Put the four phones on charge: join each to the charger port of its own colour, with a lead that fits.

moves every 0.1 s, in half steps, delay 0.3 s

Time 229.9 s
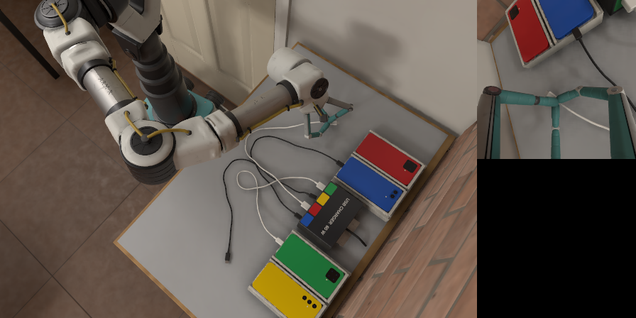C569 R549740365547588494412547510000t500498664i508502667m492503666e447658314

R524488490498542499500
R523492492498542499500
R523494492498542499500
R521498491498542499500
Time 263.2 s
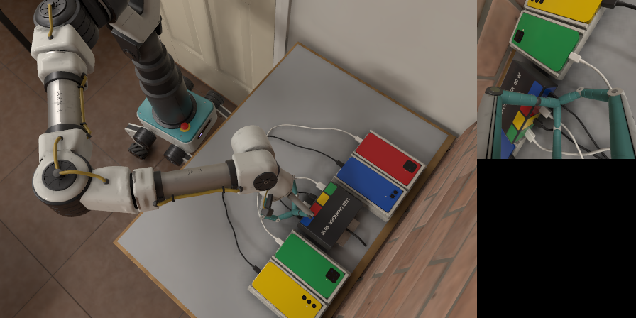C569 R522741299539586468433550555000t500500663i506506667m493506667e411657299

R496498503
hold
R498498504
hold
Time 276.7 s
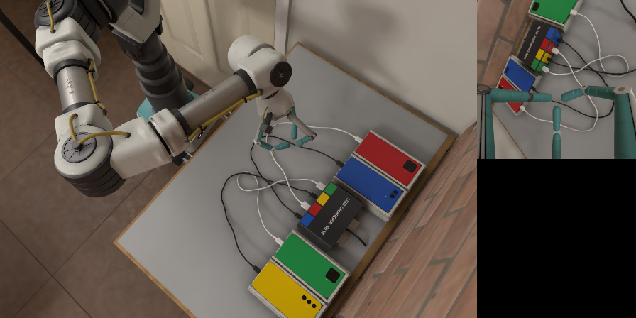C569 R521718339536588470432547556019t500484668i514508668m486508667e427644305

hold
hold
hold
hold
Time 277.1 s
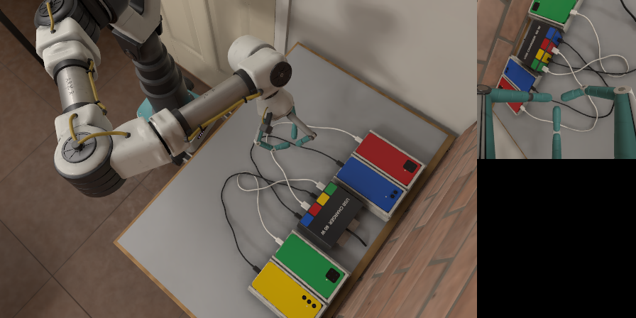C569 R521718339536588470432547556019t500484668i514508668m486508667e427644305

done
